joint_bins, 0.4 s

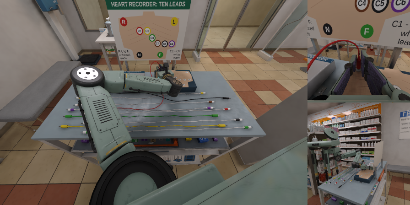R joints -19 104 105 120 -13 -90 69, 796 -284 965, 99 -10 -13, -9 -100 2, 11. Torso joints 619. Base. Camera 227 -27 1344, 60 -23 -76, -36 -93 0

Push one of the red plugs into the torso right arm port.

129 126 130 127 130 128 127 1 128 128 128 128
